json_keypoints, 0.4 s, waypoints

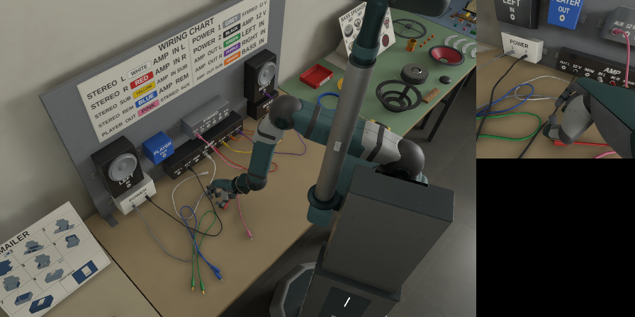R 14 565 36, -40 25 -88, 50 87 2, 11, tips 17 29 106, 17 65 108, 6 43 74. Base. Camera -746 165 1326, 60 23 -77, 36 -93 0
{"arm": {"points": [61.3, 535.5, 142.5, 6.2, 552.1, 36.1, 21.4, 578.7, 36.8], "thumb": [17.3, 28.7, 106.4], "index": [17.5, 65.3, 107.5], "middle": [6.3, 43.4, 74.1]}, "base": [0.0, 0.0, 0.000]}

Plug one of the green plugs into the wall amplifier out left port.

{"arm": {"points": [28.1, 552.1, 122.5, -27.1, 568.5, 16.1, -11.5, 595.6, 16.8], "thumb": [17.3, 28.6, 106.4], "index": [17.2, 65.4, 107.4], "middle": [6.2, 43.6, 73.4]}}
